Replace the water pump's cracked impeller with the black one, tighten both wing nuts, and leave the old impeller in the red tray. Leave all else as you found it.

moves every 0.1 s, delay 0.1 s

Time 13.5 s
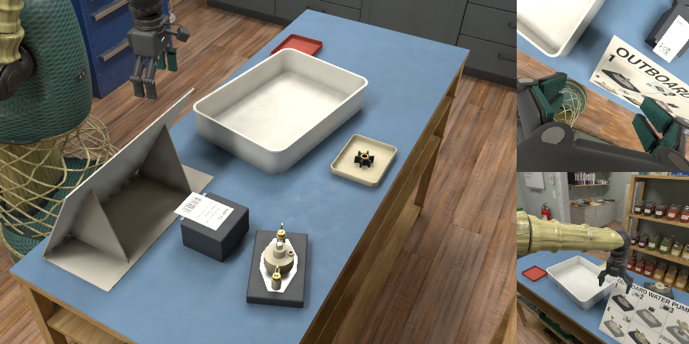C542 R442681529500600499473499404112e358597613

hold
R500498500
R500494500e500494500
R500488501e500487500
R500482501e500481500
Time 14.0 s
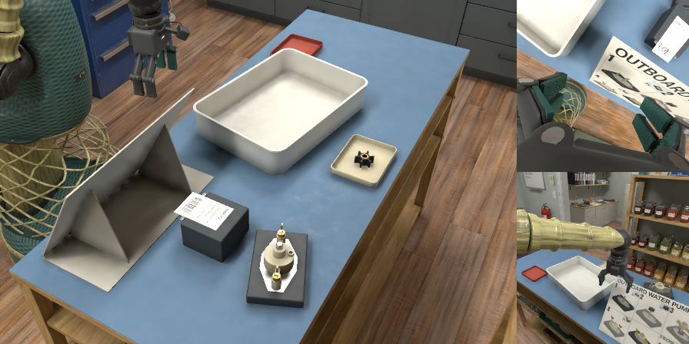C542 R442679529500600499473499404112e358596613

R500478501e500479500
R500473500e499478500
R500474500e499479500
R500477500e499479500
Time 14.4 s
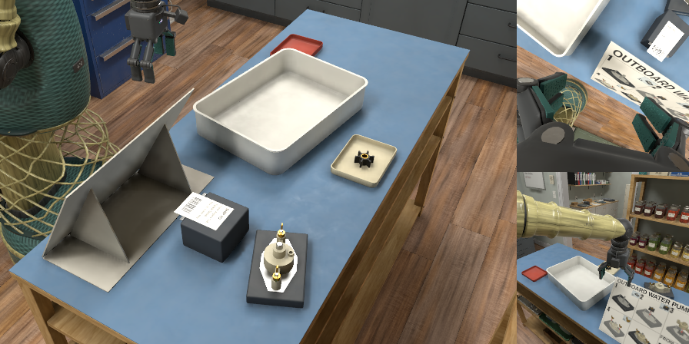C542 R442669529500600499473499404112e358587613

R500479500e500479500
R500479500e500479500
R500480501e500479500
R500480501e500479500
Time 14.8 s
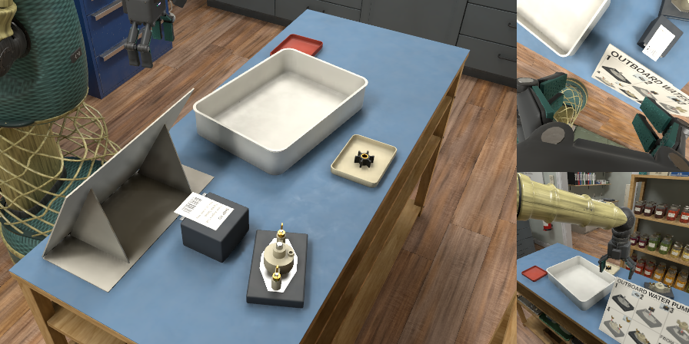C542 R442660529500600499473499404112e357578613

R500480500e500479500
R500479500e500479500
R500479500e500479500
R499478500e500479500
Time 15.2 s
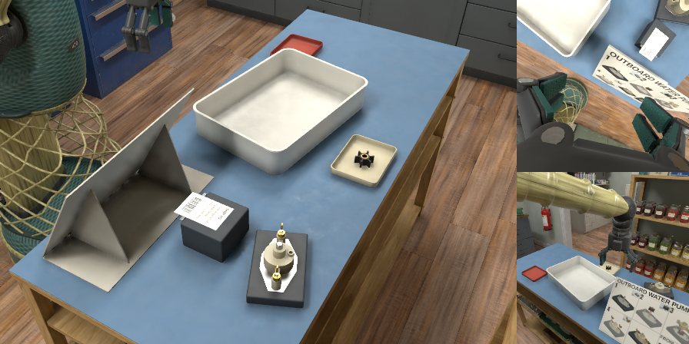C542 R442651529500600499473499404112e357569613

R500479500e500479500
R500479501e500479500
R500480501e500480500
R500481500e500480500
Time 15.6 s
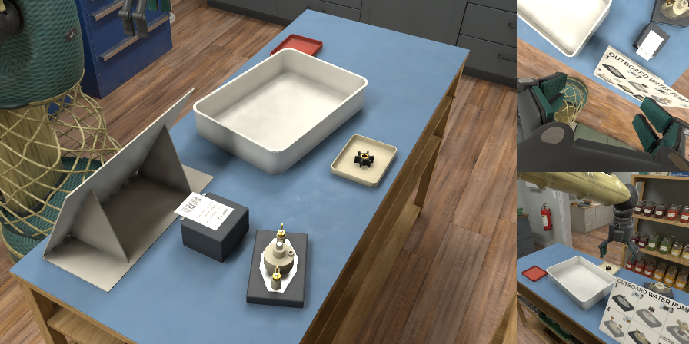C542 R442642529500600499473499404112e357560613

R500484500e501480500
R500490500e502484500
hold
R500499501
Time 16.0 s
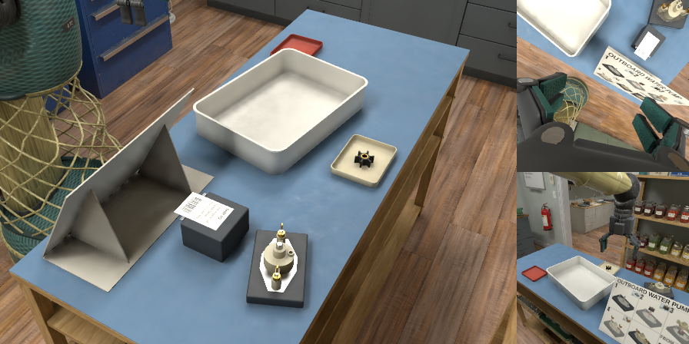C542 R442636529500600499473499404112e358552613

hold
hold
hold
B501500500
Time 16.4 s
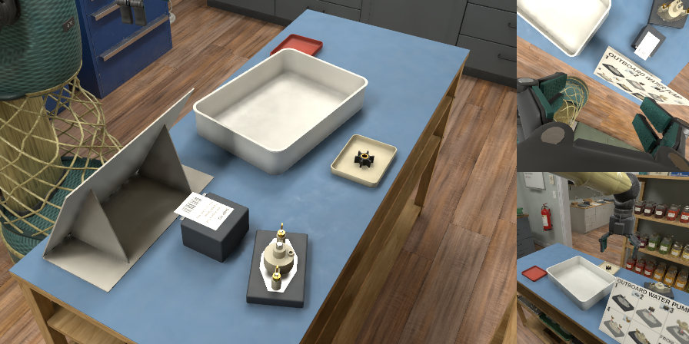C542 R442636529500600499473499404112e358552613

B508500503
B520500508
B534500513
B546501517
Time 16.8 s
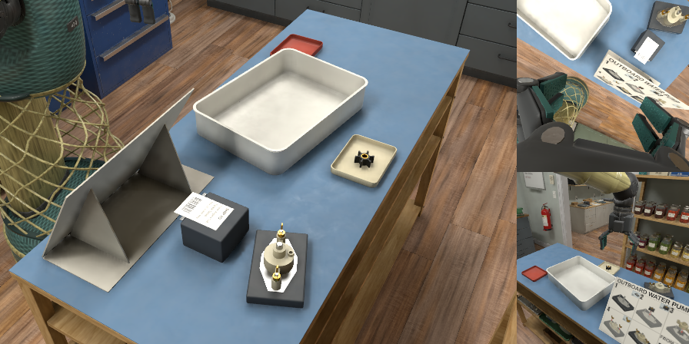C542 R448636530501600499475499403112e362552612

B554501520
B559501521
B559501521
B556501520
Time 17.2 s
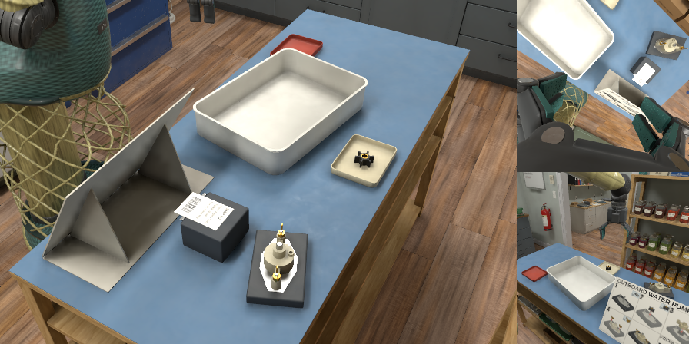C542 R479636533500600499481499402112e386552610

R500500501 B548501518
B537501514
B523500508
R496498500
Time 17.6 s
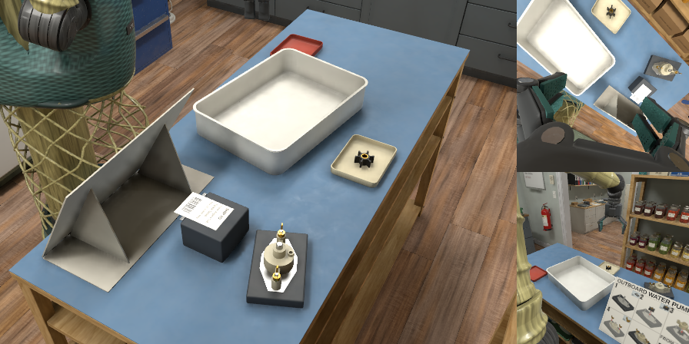C542 R504637537500600499486499401112e408552609

hold
R497498500
hold
hold
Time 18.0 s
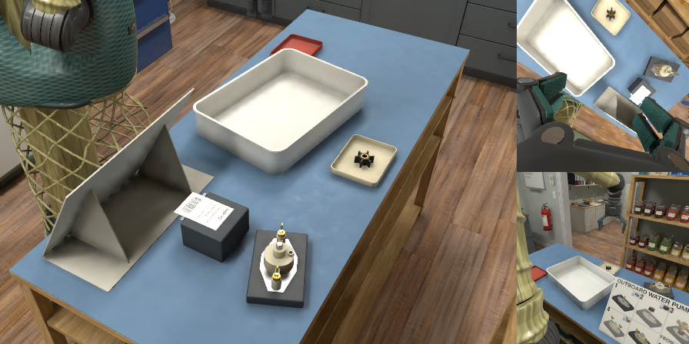C542 R504636537500600499486499401112e411552609

hold
hold
hold
hold
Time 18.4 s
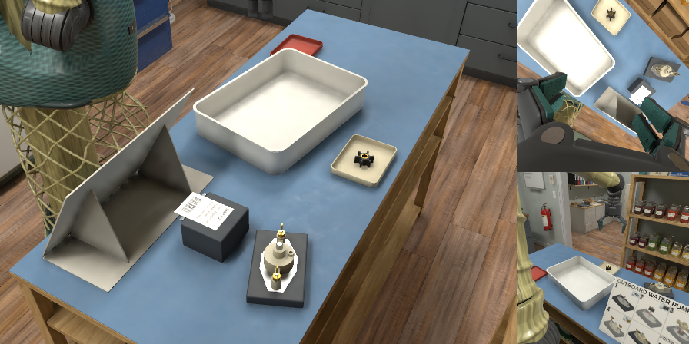C542 R504636537500600499486499401112e411552609

R501508490500505500500
R502517478500511500500
R504527465500518500500
R506534456500522500500
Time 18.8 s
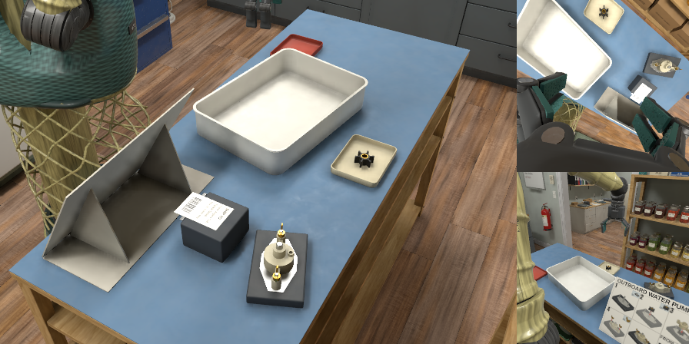C542 R504640532500600499478499402112e414553607

R506538452500525500500e538516477
R505539450500526500500e540519476
R505538451500526500500e539520474
R506538450499525500500e537522471
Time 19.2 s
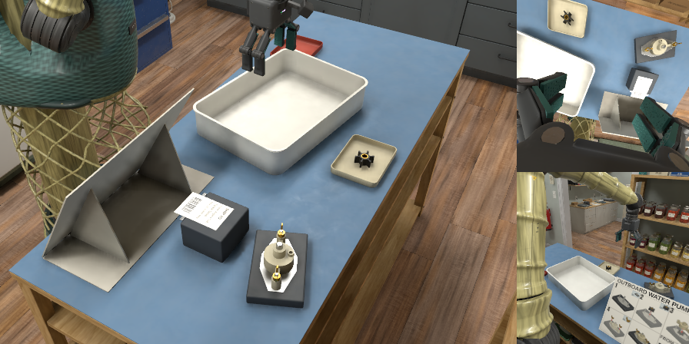C542 R507657510500600500441500419112e429559597

R505539450499525500500e536524469
R505539450499526499500e535527468
R505539450499526499500
R506539450499526500500
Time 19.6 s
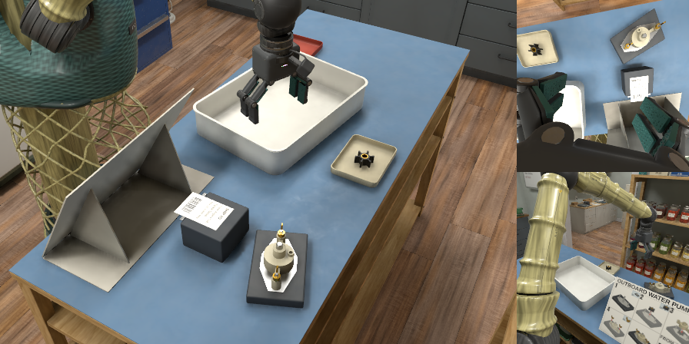C542 R509674488500600501415500447112e445570583

R506541452499525500500
R505544455499526500500
R504548460499526500500e529538471
R503550466499525500500e527539474
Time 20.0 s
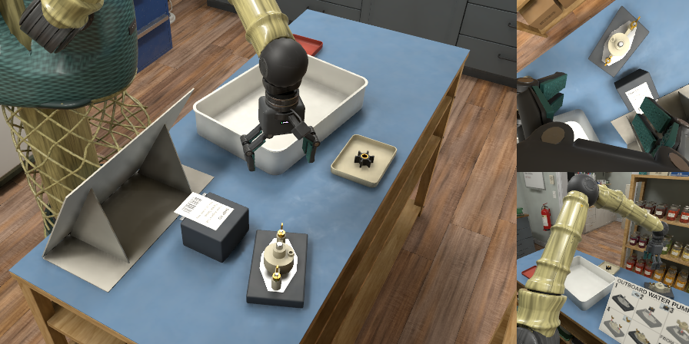C542 R511692468499600501401499483112e458584567

R503545478499521499500e521533482
R502536488499516499500
R500520496499509499500
R500507500
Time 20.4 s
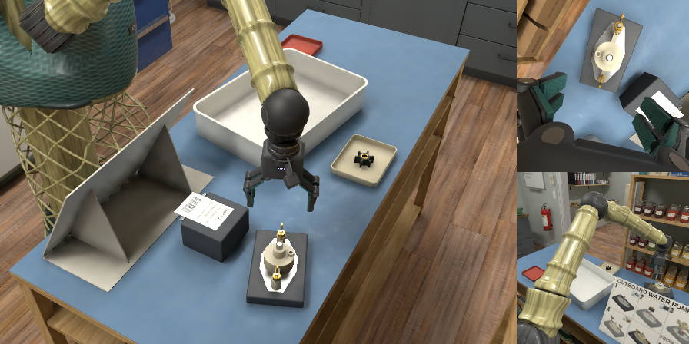C542 R512711459499600501401499511112e468599558

hold
R500500501
hold
R500500501500501500500
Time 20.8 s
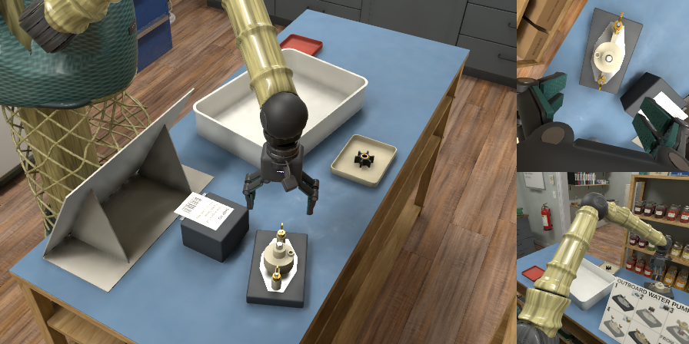C542 R512711459500600500401500512112e468599557

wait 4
R500499501
hold
hold
R500499501
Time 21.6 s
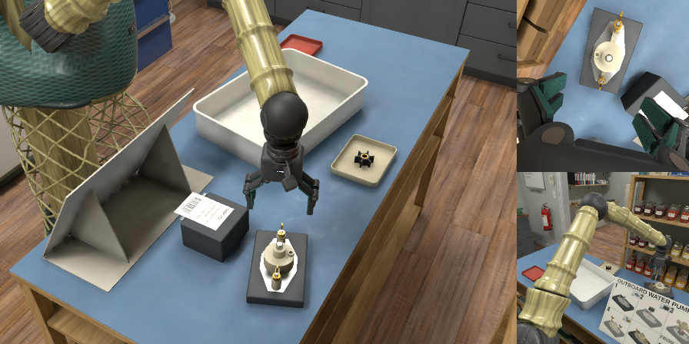C542 R512711459500600500401500513112e469599558

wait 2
R501513499500499500460
R502527498500499500460
R502536497500499500460
R502535497500499500460e510519492
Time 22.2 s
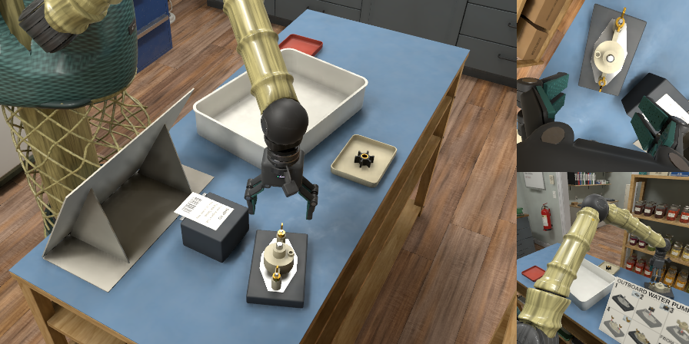C542 R513717459500600500401500512100e470602556

R501522499500500500460e507513496
R500508501499500500474
hold
R499499501
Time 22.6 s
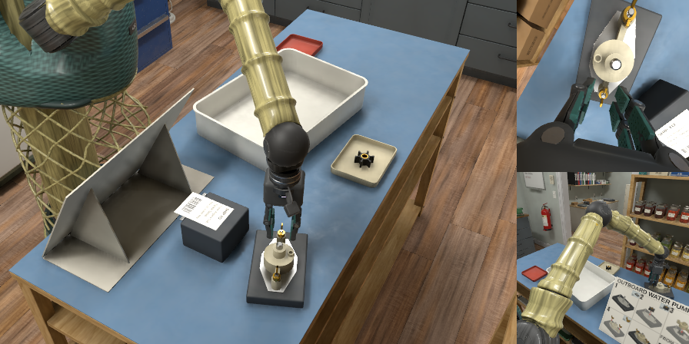C542 R514727458500600500401500511033e472608553

hold
hold
R500499501500500500466
hold
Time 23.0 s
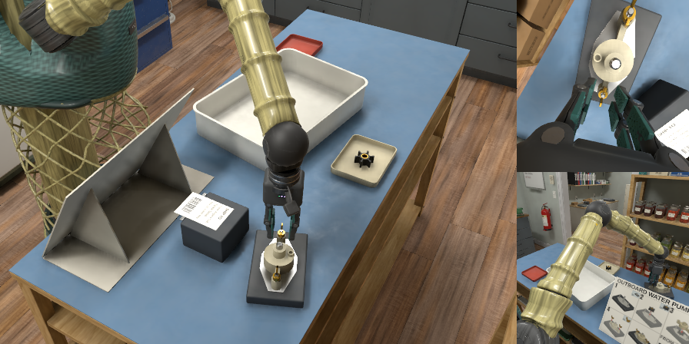C542 R513727458500600500401500511034e472607553

hold
hold
R500500500500497500500
R499500500500478500500
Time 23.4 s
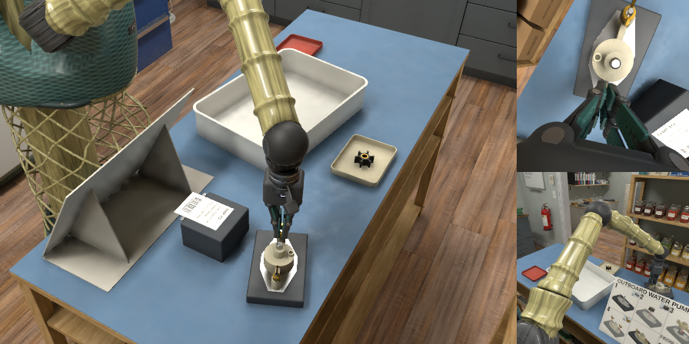C542 R513727458500600500401500511003e472607553

R499500500500458500500
R499500500500449499500e481483480
R500500500500448499500
R500500501500448500500
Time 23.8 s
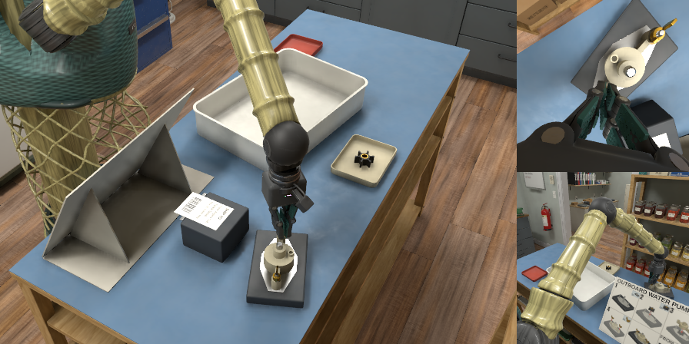C542 R513727458500600500408500461003e467603548

R500500501500448500500
R500500501501447499500e477487474
R500500501501447499500
R500500501501448499500
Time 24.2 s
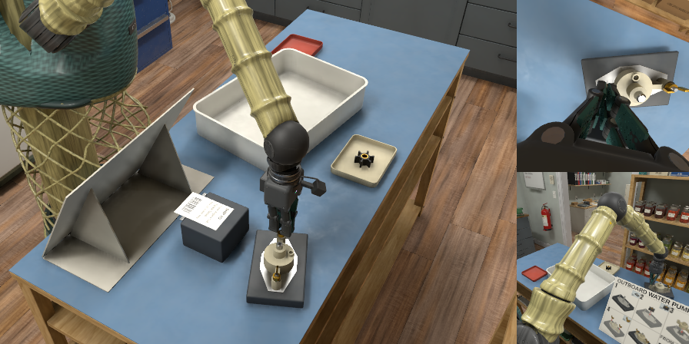C542 R513727458499600499463499407003e458597538

R500499501501448499500
R500499501501448499500
R500499501501447499500e475496473
R500499502501448499500
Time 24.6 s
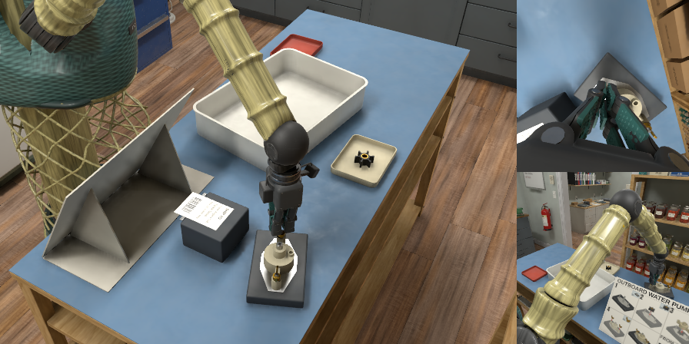C542 R513727458499600499539500408003e448593526

R500499502501448499500
R500499502501447499500
R500499502501451499500
R500499502501470499500
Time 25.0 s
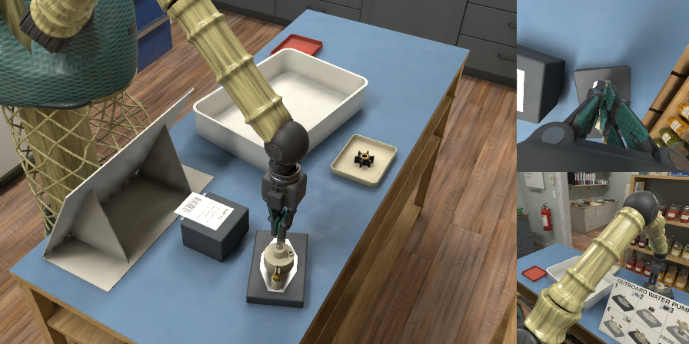C542 R513727458499600499593500463003e437593514

R500499502501490500500
hold
hold
R500499501500500500500
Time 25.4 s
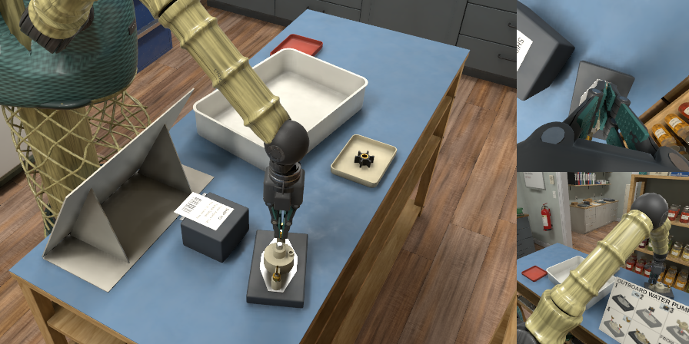C542 R513727458499600499599500489003e434594510

hold
hold
hold
R500499501500501500528
hold
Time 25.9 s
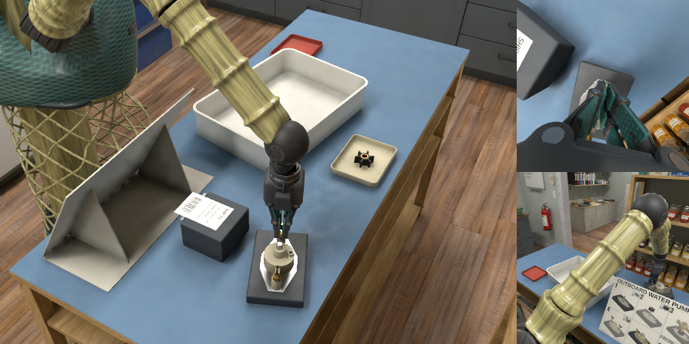C542 R513727458499600499599501490003e434594510

R500499502501500500500
hold
R499499500500501499500
R500498500500511499500
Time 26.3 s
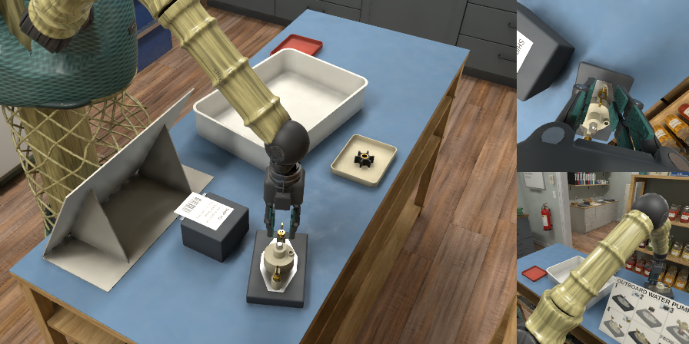C542 R513727458500600500599500489034e433594510

R500496501500524500500
R500494501500539501500
R500493501500551501500
R500494501500556500500
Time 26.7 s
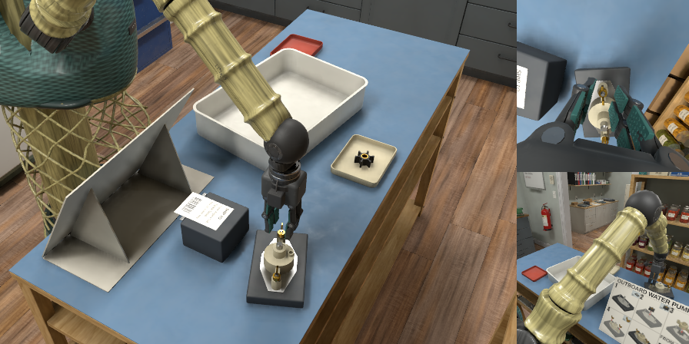C542 R513725458500600500585500448034e437593514

R500495501500557500500e526498533
R499497501500558501500e529502534
R500499501500557501500
R500500500500557501500
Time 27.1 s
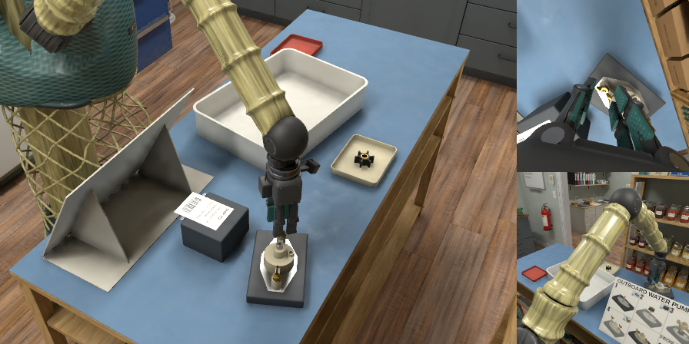C542 R513723458500600500516500401034e448592528

R500500499500557501500e528511531
R500499500500557501500
R500499501499557501500
R499501501499557501500
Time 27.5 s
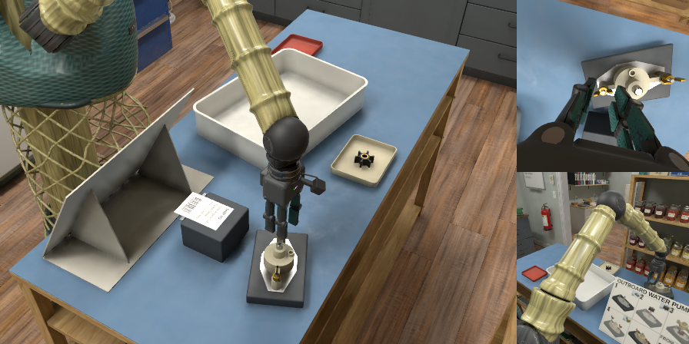C542 R513724458500600500436500423034e459596540

R499503500500557500500e525520525
R500506500500553500500
R501509500500545501500
R500506501500529501500
